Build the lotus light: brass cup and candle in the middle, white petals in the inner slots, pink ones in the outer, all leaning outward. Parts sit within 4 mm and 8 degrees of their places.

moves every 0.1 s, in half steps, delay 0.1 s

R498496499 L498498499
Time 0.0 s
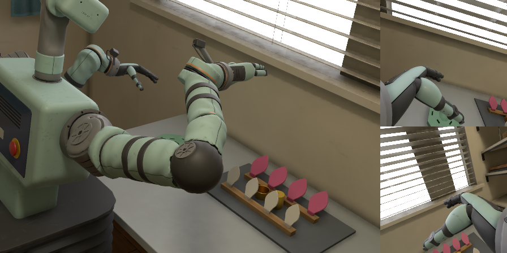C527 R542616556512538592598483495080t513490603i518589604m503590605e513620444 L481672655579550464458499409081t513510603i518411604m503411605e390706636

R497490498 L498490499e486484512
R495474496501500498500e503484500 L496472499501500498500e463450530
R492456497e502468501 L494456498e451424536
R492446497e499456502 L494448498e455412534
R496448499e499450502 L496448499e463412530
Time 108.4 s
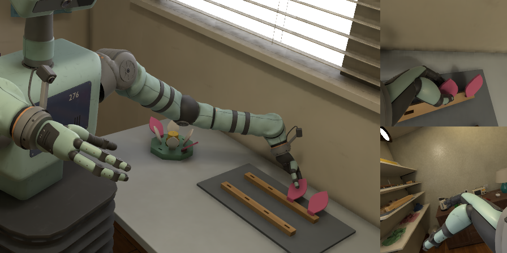C527 R481601416591538520528483406080t513490603i518589604m503590605e366603408 L603719589515541410449426457015t512474605i518448605m503447605e511672610

Lt500496500i500503500m500502500
Lt500494500i500505500m500504500
Lt500494500i500505500m500504500
Lt500494500i500506500m500505500
Lt500494500i500506500m500505500
Lt500499499i500506499m500505500
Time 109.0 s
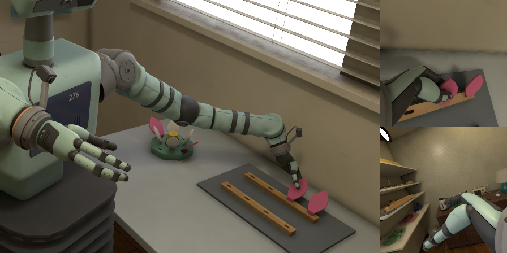C527 R481601416591538520528483406080t513490603i518589604m503590605e366603408 L603719589515541410449426457003t513469605i518453606m503452605e511672610

Li500501499m500505500
Lt500494498i499504498m500500499
Li499503499
L500486500
L499476502
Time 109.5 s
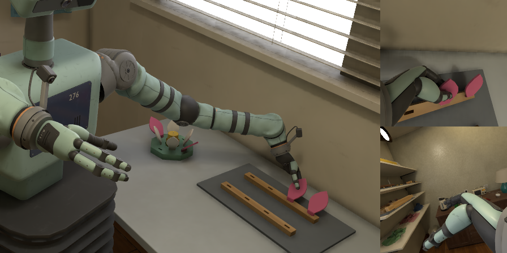C527 R481601416591538520528483406080t513490603i518589604m503590605e366603408 L603719589515541410449426457002t512468605i518454606m503453605e511672610

L499468502
L499462502
L500456503
L500456503
L499470502
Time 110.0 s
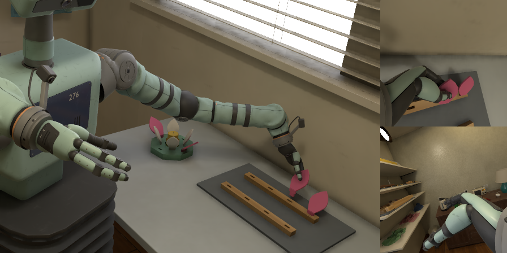C527 R481601416591538520528483406080t513490603i518589604m503590605e366603408 L604710589515541410449426457002t512468605i518454606m503452605e510670614

hold
hold
hold
L482468497500506500500
L462442497500516500500
L431448496500538500500
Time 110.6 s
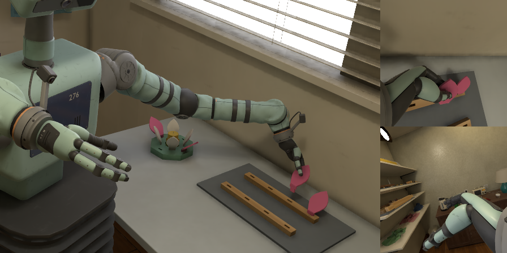C527 R482601416590538520528483406080t513490603i518589604m503590605e366603408 L603705589514541410448426458002t512468605i518454606m503452605e509668616

L405466497500558500500
L397478508502570501500
L397486521502574501500
L401490529500576500500t502495499m500502500
L402492535500578500500e494484515
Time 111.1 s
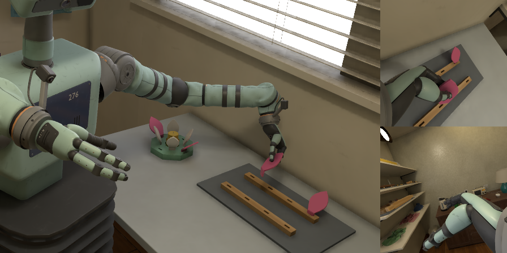C527 R481601416591538520528483406080t513490603i518589604m503590605e366603408 L578697590468543416434426487002t512468605i518454606m503452605e502664626

L403494538500578500500
L403496540500576500500
L402496542502576501500
L402496542502576501500
L401496539500576500500
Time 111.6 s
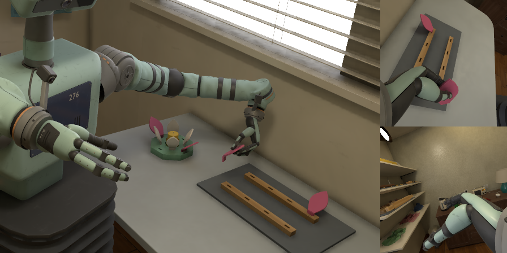C527 R481601416591538520528483406080t513490603i518589604m503590605e366603408 L550697602421544457441426532002t512468605i518454606m503453606e498658632

L401496539500576500500e469456535
L399496540500576500500e467444538
L396496540500576500500e463438537
L394496539500576500500e455446534
L393496540500576500500e445456531
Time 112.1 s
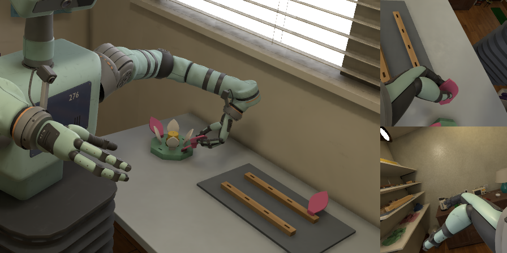C527 R481601416590538520528483406080t513490603i518589604m503590605e366603408 L523697614413545518475426563002t512468605i518454606m503453606e488646642

L395498544500576500500e439456529
L397504548499574502500e429474525
L404512559499574502500e410502521
L417520568497572500500e394528512
L445536568500558500500e406544500
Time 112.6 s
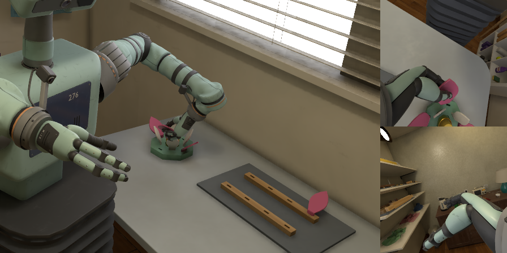C527 R481601416591538520528483406080t513490603i518589604m503590605e366603408 L497698629446546570521427565002t512468605i518454606m503453606e469640649

L472552561500540500500e434546491
L490556537502522501500e470538490
L498550513
L502530501500504500500
hold
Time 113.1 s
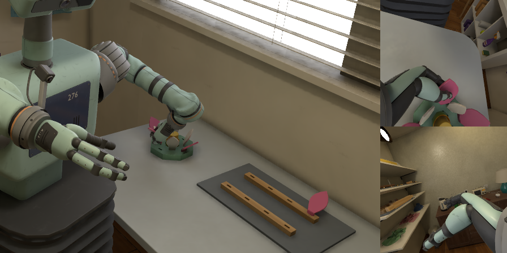C527 R481601416591538520528483406080t513490603i518589604m503590605e366603408 L490711642470546583540427555002t512468605i518454606m503453606e454651647

hold
hold
L498504499499502502500
L501510498495504504500
L501508498496504502500
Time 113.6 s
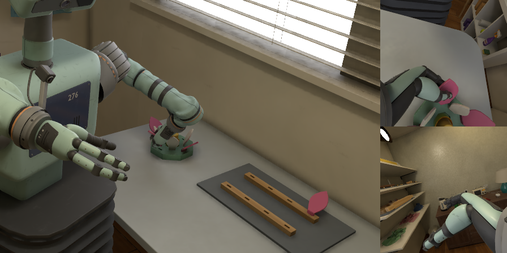C527 R481601416591538520528483406080t513490603i518589604m503590605e366603408 L490713642471547584541427555002t512468605i518454606m503453606e454653647

L500506500
L500506500
L498504499
L500506500
L502508501
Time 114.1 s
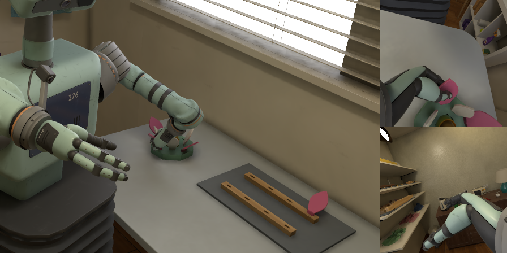C527 R481601416591538520528483406080t513490603i518589604m503590605e366603408 L490716641472548583543429555002t512468605i518454606m503453606e453655646

L499508502
L497508500
L498506499
L500504500
hold
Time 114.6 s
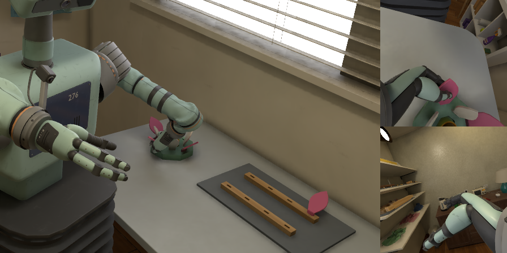C527 R481601416591538520528483406080t513490603i518589604m503590605e366603408 L490719642472548583543429555002t512468605i518454606m503453606e453658645

hold
hold
Lt500497499i500502499
Lt501500500i500501500m500501500
Lt500501500i500499500m500499500
Lt500502500i500498500m500498500
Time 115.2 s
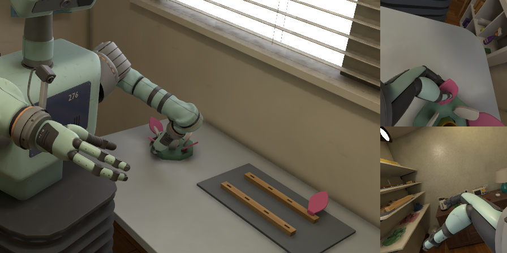C527 R481601416591538520528483406080t513490603i518589604m503590605e366603408 L490719642472548583543429555003t512469605i518454606m503453606e453658645

Lt500502500i500497500m500497500
Lt500503500i500497500m500496500
Lt500505500i500494500m500494500
Lt500504499i500495499m500497499
Lt500502499i500497499m500499500
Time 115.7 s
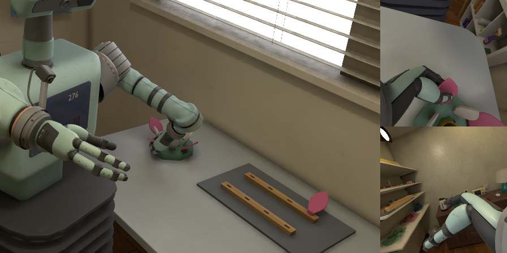C527 R481601416591538520528483406080t513490603i518589604m503590605e366603408 L490719642472548583543429555011t512472605i518450606m503448606e453658645

hold
hold
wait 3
L502478467
L509458434e550460517
L525458419494494498500e570466509
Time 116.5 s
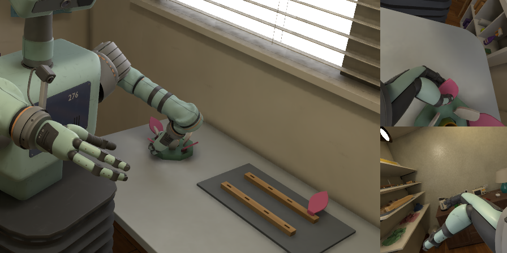C527 R481601416591538520528483406080t513490603i518589604m503590605e366603408 L491717639473548583543429555015t512474604i518447605m503447606e455656646

L546466414488488496500t500502500i500498500m500497500e576480501
L562472416482484491500t500508500i500492500m500492500e574496490
L570478422478480486500t500513500i500487500m500486500e562510484
L576482427476478485500t500517500i500483500m500483500e554520480
L581484431477478483500t500518500i500482500m500483500e549526477
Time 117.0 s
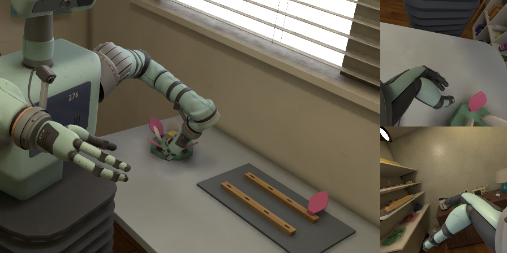C527 R481601416590538520528483406080t513490603i518589604m503590605e366603408 L504710617468559574532433567028t512481605i518440605m503440606e474652645

L586484437477478481500i500488500e547530473
L590484442477480481500e544532470
L592486449478480479500e542534466
L594484453478478479500e542534464
L596484454481478479500e542538459
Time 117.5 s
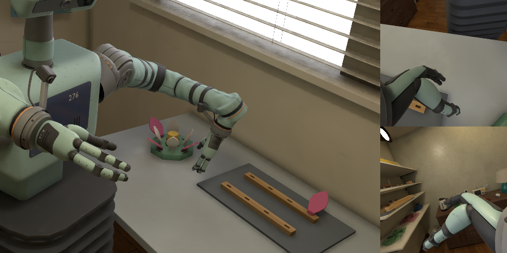C527 R481601416591538520528483406080t513490603i518589604m503590605e366603408 L528707599467578553507446584062t512498605i518423605m503423606e487659638

L596486454482478477500e542538454
L596486454483478475500e540536450
L596486454482480474500e539536447
L595486456485480474500e540536442
L595486458485478474500e540532440
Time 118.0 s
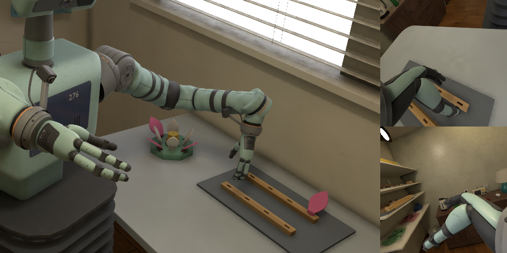C527 R481601416590538520528483406080t513490603i518589604m503590605e366603408 L555704586475591533479462590063t512499605i518423605m503423606e499669625

L597486462486478472500e538524439
L599486466489478472500e539520437
L600486469489478472500e539514437
L602488473490480470500e538506439
L603488479491480471500
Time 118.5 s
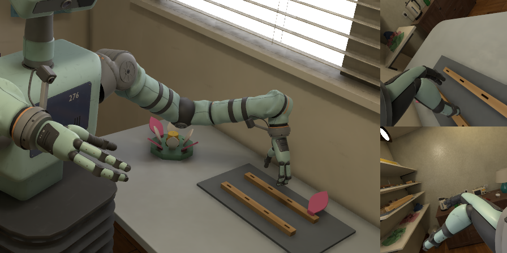C527 R481601416591538520528483406080t513490603i518589604m503590605e366604408 L582701576492598517454481587063t512499605i518423605m503423606e511674609

L601490480493480472500
L600496482495482474500
L596504484497486478500
L563526492498492486500
L528544499500496493500
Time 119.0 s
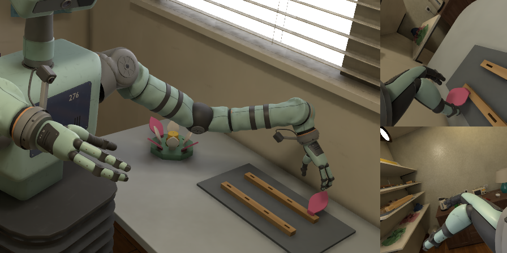C527 R481601416591538520528483406080t513490603i518589604m503590605e366603408 L611701571511599511438498579063t512499605i518423605m503423606e522669594

L508532503
L500510503
hold
hold
L500514500
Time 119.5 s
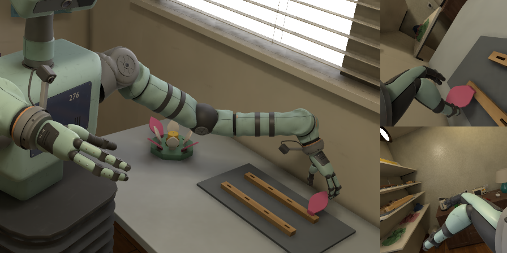C527 R481601416591538520528483406080t513490603i518589604m503590605e366604408 L615707571514598512437500577063t512499605i518423605m503423606e524668591

L500532503
L500536503
L502532504
L500524503
L499518502
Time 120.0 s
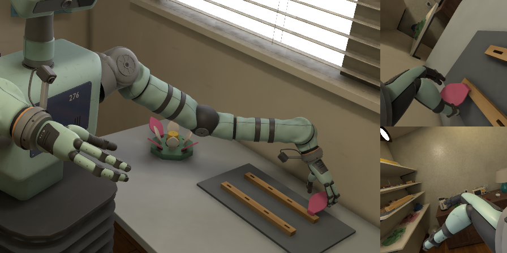C527 R481601416591538520528483406080t513490603i518589604m503590605e366603408 L616715572514598512437500577063t512499605i518423605m503423606e524668589

L499508502
hold
hold
Lt501498500i500503500m500503500
Lt501492500i500508500m500508500
Lt500488500i500511500m500511500
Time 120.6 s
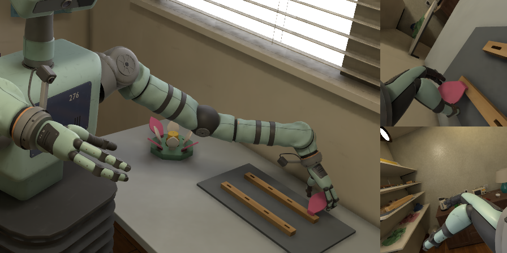C527 R481601416591538520528483406080t513490603i518589604m503590605e366604408 L616718572514598512437500577061t512498605i518425605m503425606e525668588

Lt500497500i500502500m500501499
Lt500495500i500502500m500499499
hold
Lt500494500i500505500m501502500
L499488502
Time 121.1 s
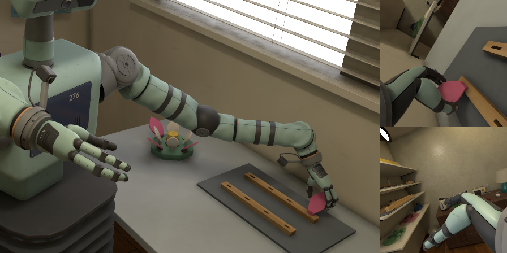C527 R481601416591538520528483406080t513490603i518589604m503590605e366603408 L616718572514598512437500577052t513493605i518428605m503429605e525668588

L499476502
L499468502m500501500
L499462502
L500456503
L500456503
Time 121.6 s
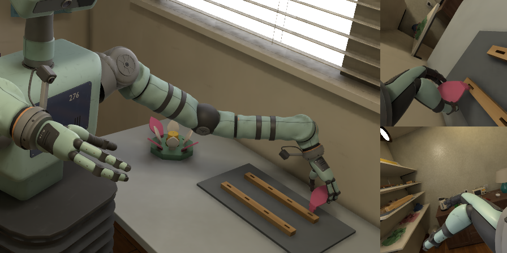C527 R481601416591538520528483406080t513490603i518589604m503590605e366603408 L616711572514598512437500577051t513493605i518429605m504430605e525668589

L499472502
L497488500
hold
hold
L487464498
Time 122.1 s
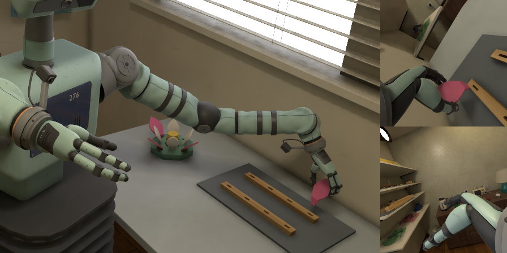C527 R481601416591538520528483406080t513490603i518589604m503590605e366603408 L616707572514598512437500577051t513493605i518429605m504430605e525666590

L470432497t502495500
L442432502498498499500
L417446508e450542550
L407462531500498500500e442538559
L410478555e436530567
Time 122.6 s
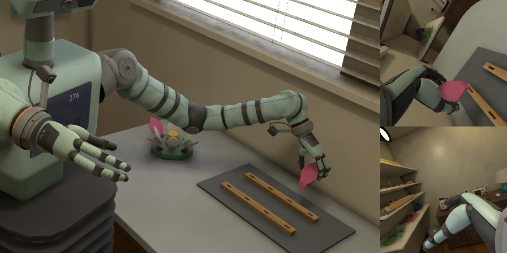C527 R481601416591538520528483406080t513490603i518589604m503590605e366604408 L603693573515598512436501577051t514493605i518429605m504430605e517672599

L415488569499498502500e432522569
L418494574499498502500e427516565
L420494578500498500500e426510560
L422496579500496500500t499494500e424508556
L422498579e423506550
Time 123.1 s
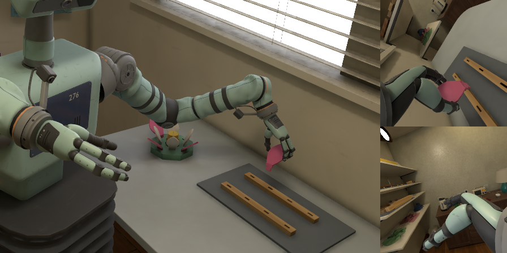C527 R481601416590538520528483406080t513490603i518589604m503590605e366603408 L580691592516598512434502575051t514493605i518429605m504430605e498679617

L422498579502498501500e421504543
L422498582502498501500e420502538
L422498582500496500500
L423498580
L423498580502498501500e422496522
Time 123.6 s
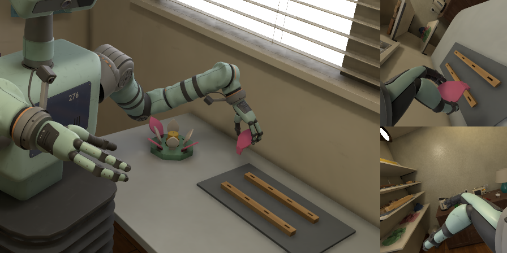C527 R481601416590538520528483406080t513490603i518589604m503590605e366603408 L560691614516598513432502573051t513493605i518429605m504430605e476680628

L423498580503498500500e425496514
L423498580501496498500e424494511
L423498580e428490509
L422500582502498501500e434488508
L425500581502496501500e439488505
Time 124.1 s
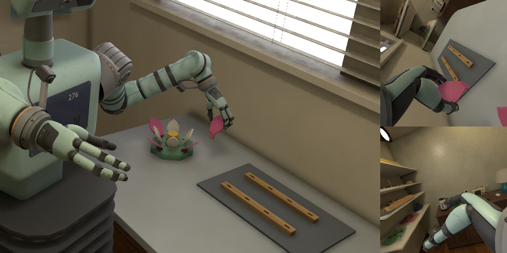C527 R481601416591538520528483406080t513490603i518589604m503590605e366603408 L539691635517598514430502572051t513493605i518429605m504430605e456678632

L428502581500496500500e445486504
L431504583e453486503
L437512585501498498500e466488502
L453526587503496500500e489494502
L471540586502496501500t501495500e513500502
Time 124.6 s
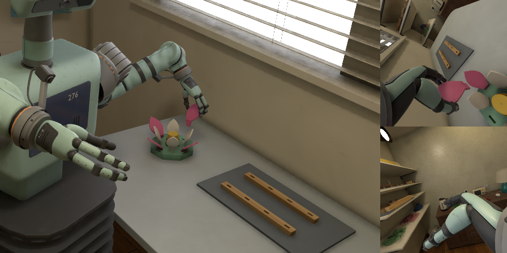C527 R481601416591538520528483406080t513490603i518589604m503590605e366603408 L520693658518597514428503570051t513493605i518429605m504430605e442675633

L495556574e536508502
L513566557502498501500
L513564530
L507554508
L501530498
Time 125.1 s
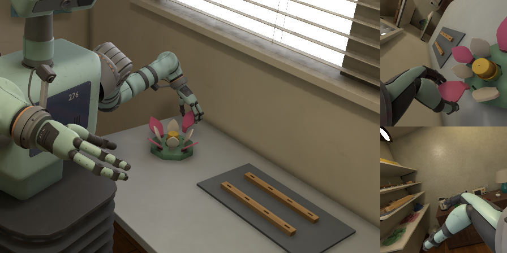C527 R481601416591538520528483406080t513490603i518589604m503590605e366603408 L520710673518597514427503569051t513493605i518429605m504430605e450677632

hold
hold
hold
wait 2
L503498500
hold
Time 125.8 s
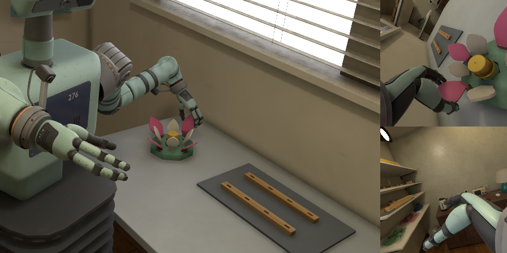C527 R481601416591538520528483406080t513490603i518589604m503590605e366603408 L520712673517597515427502569051t513493605i518429605m504430605e451679631

hold
L500496500
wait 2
L498502499
L498508499501500498500
L500508500
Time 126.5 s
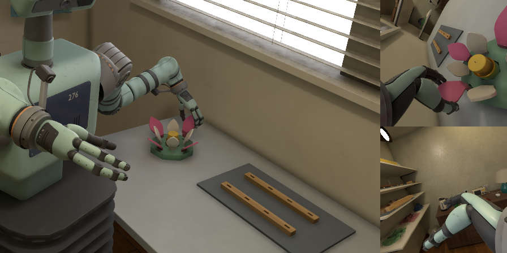C527 R481601416591538520528483406080t513490603i518589604m503590605e366603408 L520713673518597515427502569051t513493605i518429605m504430605e451679631

L500506500502500501500
L500504500
L498504499
L500506497
L500508497
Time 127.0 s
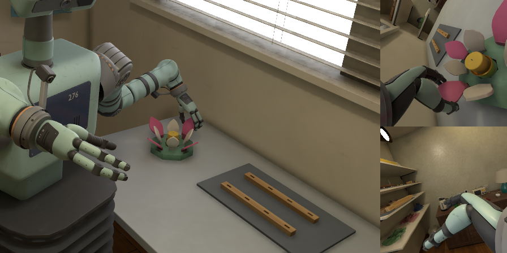C527 R481601416591538520528483406080t513490603i518589604m503590605e366603408 L520716673517597516427502569051t513493605i518429605m504430605e451680630

L498508499
L498508499
L500506500
L500502500
L498500499
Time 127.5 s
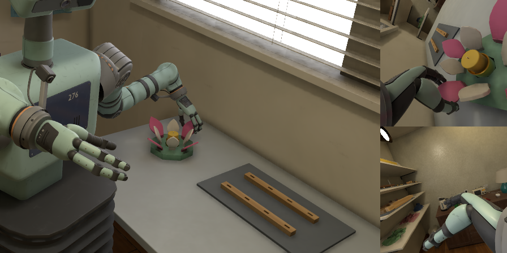C527 R481601416591538520528483406080t513490603i518589604m503590605e366603408 L520718673517597516427502569051t513493605i518429605m504430605e452681629

hold
hold
L500496500
Lt501496500i499503500
Lt500499500i500501500
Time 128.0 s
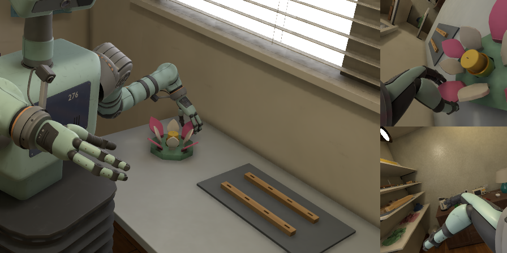C527 R481601416591538520528483406080t513490603i518589604m503590605e366603408 L520718673517597516427502569051t513493605i518429605m504430605e452681629

Lt500501500i500499500m500499500
Lt500501500i500499500m500498500
Lt500502500i500498500m500497500
Lt500503500i500497500m500497500
Lm500497500
Li500498500m500497500
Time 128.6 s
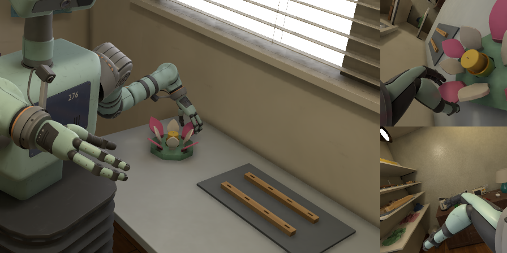C527 R481601416591538520528483406080t513490603i518589604m503590605e366603408 L520718673517597516427502569058t513496605i518425605m504426605e452681629

L500492500t499501500
L500462500e495492506
L500430497e488480516
L506410489e485470524
L514402481
L523404469
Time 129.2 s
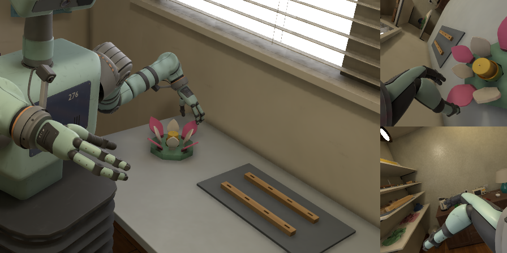C527 R481601416591538520528483406080t513490603i518589604m503590605e366603408 L521706672517597516427501569060t513497605i518425605m503424605e450677632

L529410464
L528422466
L521436471e507476518
L512464484e506488509
L505486494e502496504
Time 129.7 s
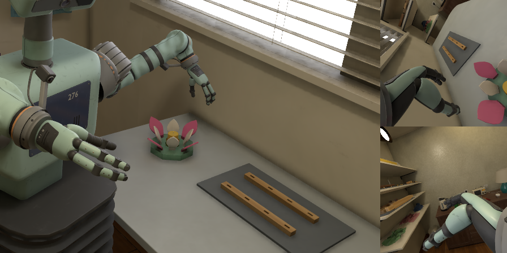C527 R481601416591538520528483406080t513490603i518589604m503590605e366603408 L527684664517597516427501569060t513497605i518425605m503424605e449668639

hold
hold
hold
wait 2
L497498500
hold
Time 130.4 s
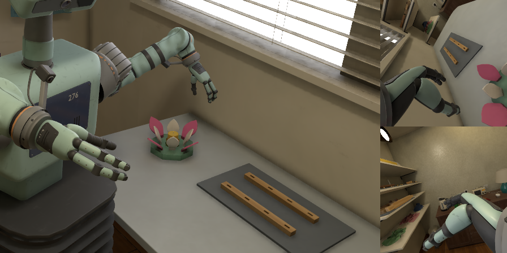C527 R481601416591538520528483406080t513490603i518589604m503590605e366603408 L528682663517597516427502569060t513497605i518425605m503424605e449667640

hold
hold
hold
hold
hold
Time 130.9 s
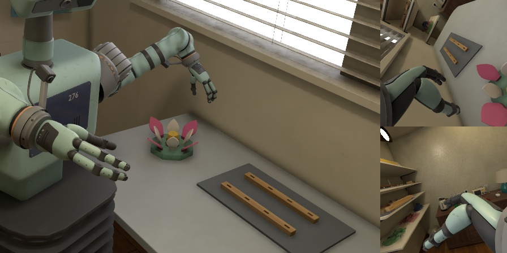C527 R481601416591538520528483406080t513490603i518589604m503590605e366603408 L528682663517597516427502569060t513497605i518425605m503424605e449667640

hold
hold
hold
hold
hold
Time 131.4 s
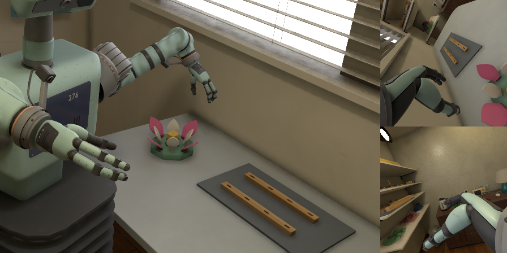C527 R481601416591538520528483406080t513490603i518589604m503590605e366603408 L528682663517597516427502569060t513497605i518425605m503424605e449667640

done
